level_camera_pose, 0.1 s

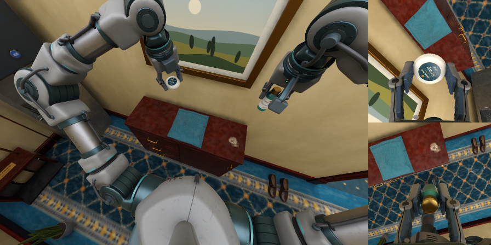R 259 269 259, 20 94 28, 83 -1 -56, 28. L -43 293 353, 13 96 23, -84 23 -48, 51. Base. Head 18 58. Camera 1840, 0 85 53, 100 0 0
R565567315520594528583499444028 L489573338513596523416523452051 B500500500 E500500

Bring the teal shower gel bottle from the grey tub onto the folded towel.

R565567315520594528583500444022 L489573338513596523415523452045 B501555502
